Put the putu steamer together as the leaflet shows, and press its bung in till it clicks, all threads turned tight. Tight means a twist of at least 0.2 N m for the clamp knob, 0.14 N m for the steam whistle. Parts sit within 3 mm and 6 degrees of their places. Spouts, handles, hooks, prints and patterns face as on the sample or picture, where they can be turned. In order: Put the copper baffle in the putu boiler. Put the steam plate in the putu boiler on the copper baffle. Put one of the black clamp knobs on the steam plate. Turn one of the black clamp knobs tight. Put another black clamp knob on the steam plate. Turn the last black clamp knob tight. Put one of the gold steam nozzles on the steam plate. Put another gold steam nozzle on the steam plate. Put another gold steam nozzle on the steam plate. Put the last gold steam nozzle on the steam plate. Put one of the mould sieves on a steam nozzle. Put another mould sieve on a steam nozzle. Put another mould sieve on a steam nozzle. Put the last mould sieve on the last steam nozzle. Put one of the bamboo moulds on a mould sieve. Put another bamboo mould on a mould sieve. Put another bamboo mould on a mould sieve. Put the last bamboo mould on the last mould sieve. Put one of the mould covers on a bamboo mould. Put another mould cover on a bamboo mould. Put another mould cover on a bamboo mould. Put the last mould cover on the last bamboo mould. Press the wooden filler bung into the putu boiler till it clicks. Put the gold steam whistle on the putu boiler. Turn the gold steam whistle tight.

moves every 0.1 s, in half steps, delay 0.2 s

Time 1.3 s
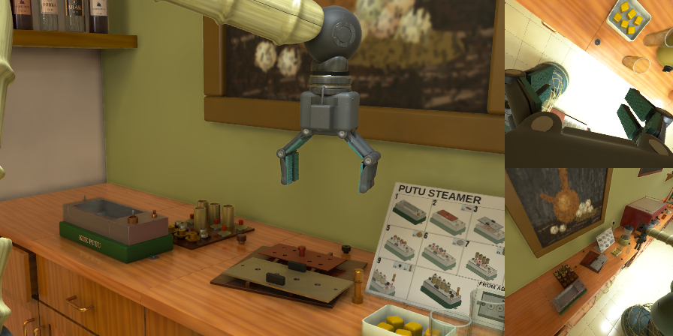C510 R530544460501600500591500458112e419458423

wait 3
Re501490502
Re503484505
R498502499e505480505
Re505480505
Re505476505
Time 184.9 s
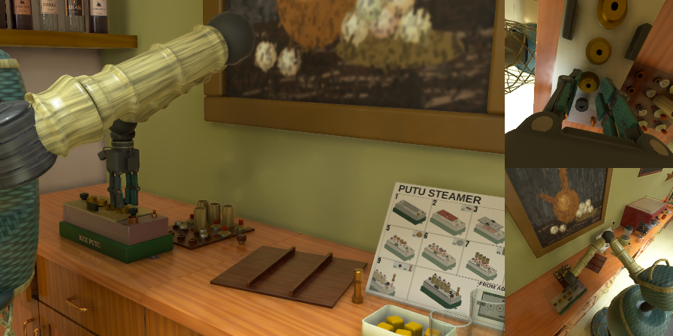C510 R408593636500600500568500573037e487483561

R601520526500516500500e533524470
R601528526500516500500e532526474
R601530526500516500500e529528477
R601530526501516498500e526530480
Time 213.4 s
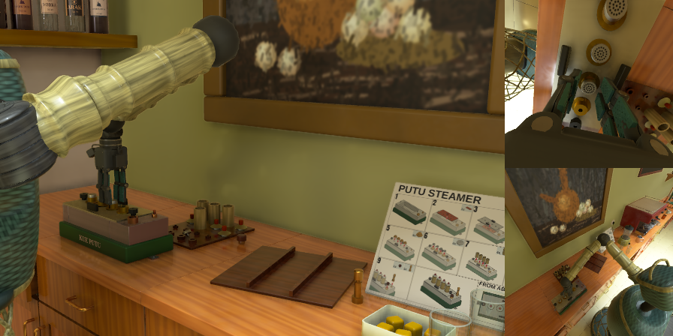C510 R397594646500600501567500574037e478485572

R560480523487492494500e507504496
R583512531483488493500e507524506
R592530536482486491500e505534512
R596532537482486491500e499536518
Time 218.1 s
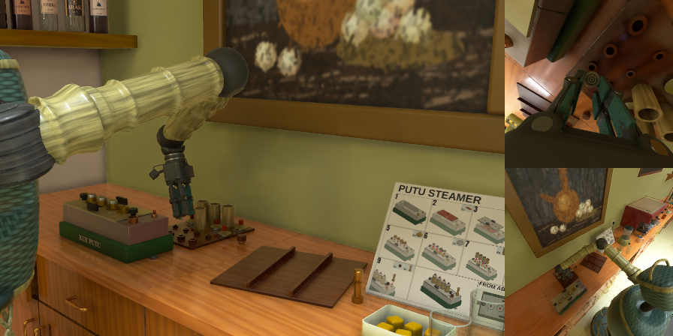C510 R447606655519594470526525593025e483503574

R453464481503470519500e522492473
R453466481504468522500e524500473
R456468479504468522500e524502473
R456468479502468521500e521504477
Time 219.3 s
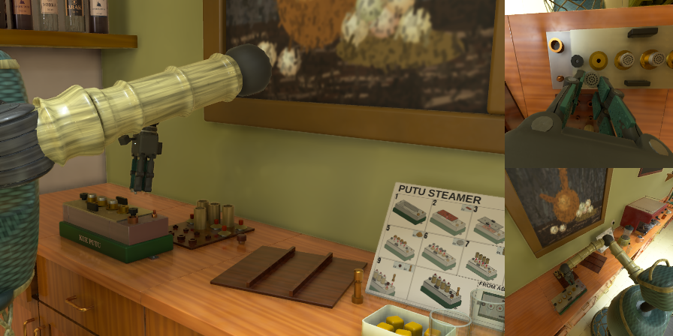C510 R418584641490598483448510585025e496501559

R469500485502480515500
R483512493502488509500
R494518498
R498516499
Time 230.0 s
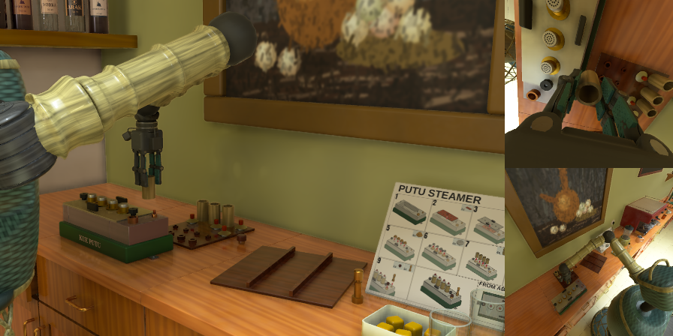C510 R420581652500600500568499574036e488484561

R430458454e480464497
R448478465e485478500
R467502478e493494504
R486516492e498504506
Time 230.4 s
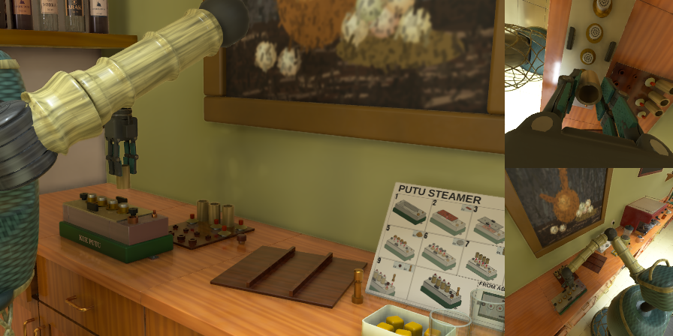C510 R405572641500600500568499574036e484475559

R496518499e500508506
R498514499e501508504
R498510499
R500508500
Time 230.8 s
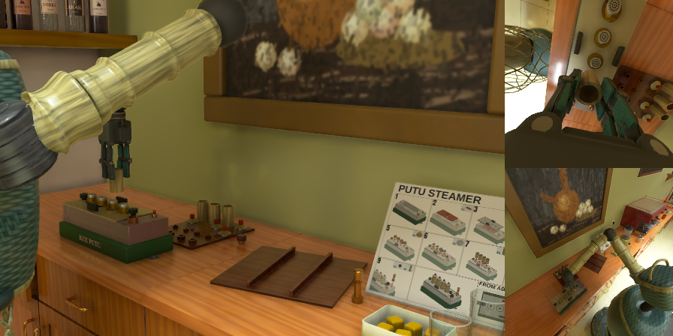C510 R402575639500600500568500574036e482474560

R500506500
hold
hold
hold
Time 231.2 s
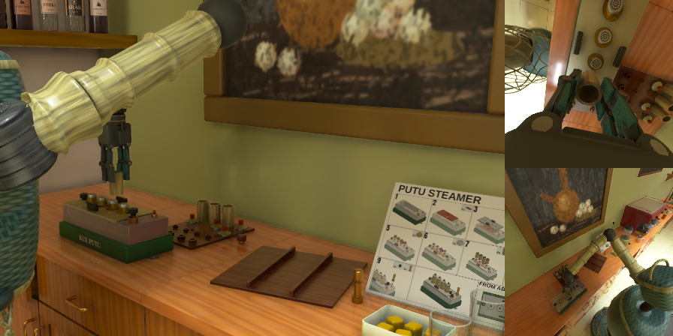C510 R402577639500600500568500574036e482475561

R512506493
R526512489
R528516487
R522520487e518512488
R510522493e511514497
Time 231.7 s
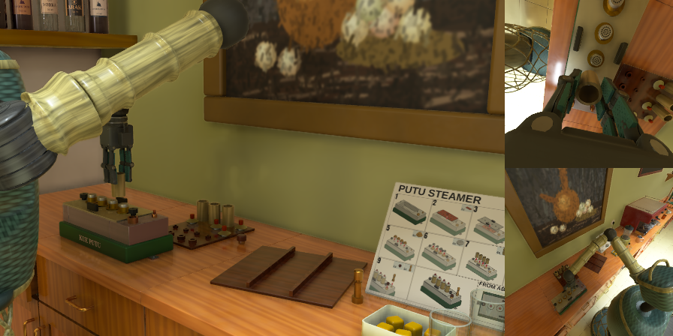C510 R404578638500600500567500574036e484476559

R502520499e503510505
R499518502e500508506
R498518499e500508506
R498518499e500508506
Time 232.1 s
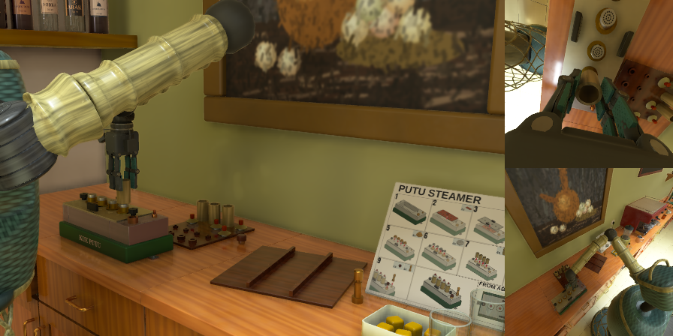C510 R408582636500600500567500574036e486478558

R500518500e500508506
R500518500e501510504
R498516499e501508504
R498510499
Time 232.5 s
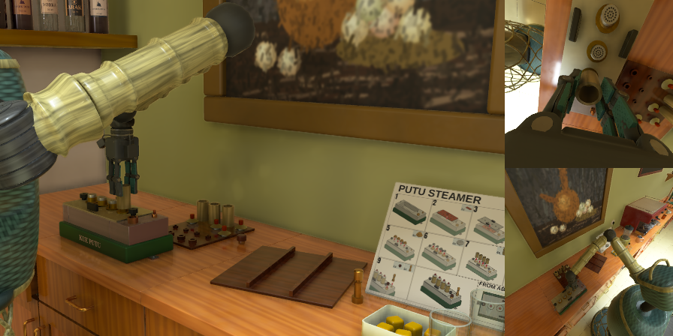C510 R408587636500600500568500574036e486480560

hold
hold
R500502500500500500512
hold
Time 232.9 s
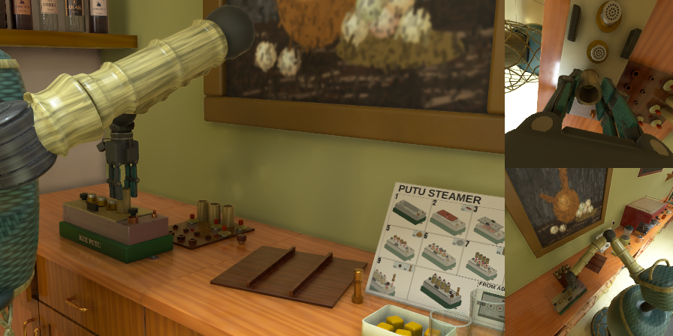C510 R407589636500600500567500574036e486481560

hold
hold
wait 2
R500488500
R500472500
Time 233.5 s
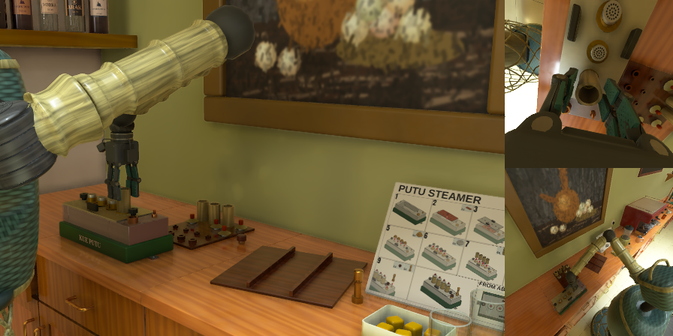C510 R407589636500600500567500574049e486481560

R505452505e502480484
R515440514500500500505e505482481
R539460538e508498488
R566494560e513520499
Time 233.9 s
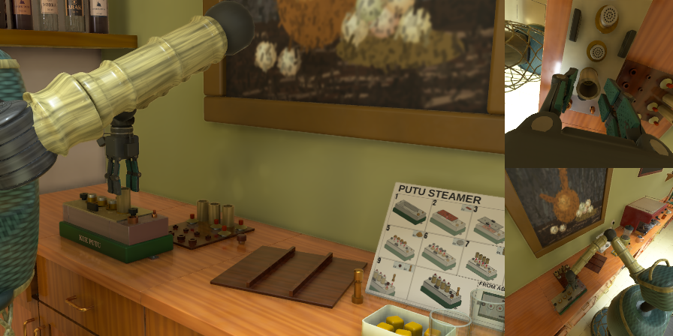C510 R408583636500600500567500574049e486478558

R578516571e512534510
R580524572e511538513
R578526571e508540517
R578524571e503540519
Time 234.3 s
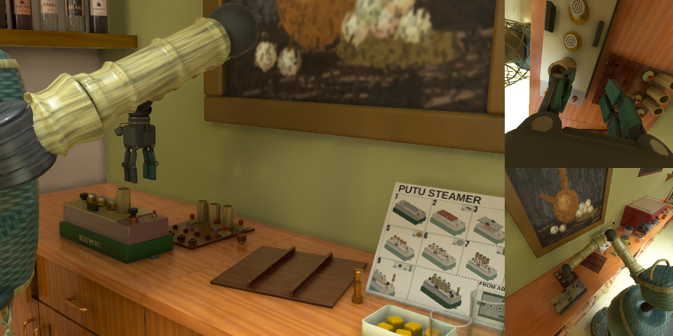C510 R420579648499600500567501574053e489481558

R578526571e500540523
R577528573e497542524
R579526574e494542528
R578526571e492546529
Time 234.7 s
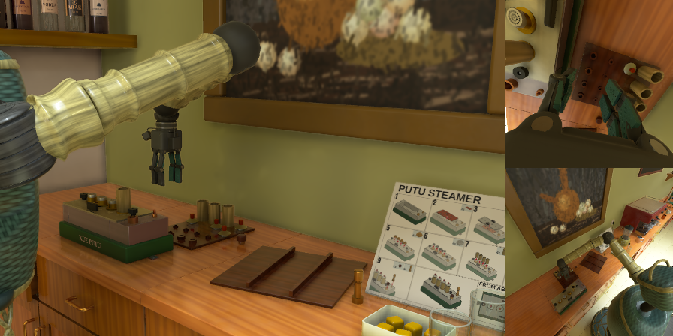C510 R437584664499600499567501574054e490491562

R578524571e487544534
R578528571e482546536
R576530571e477548539
R567534564e475550539
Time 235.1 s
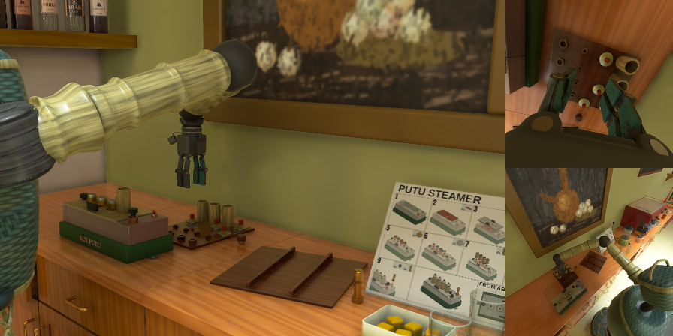C510 R454590680499600499568501574054e488501569

R546538544e481546530
R521542520
R509536507503500497500
R501524502
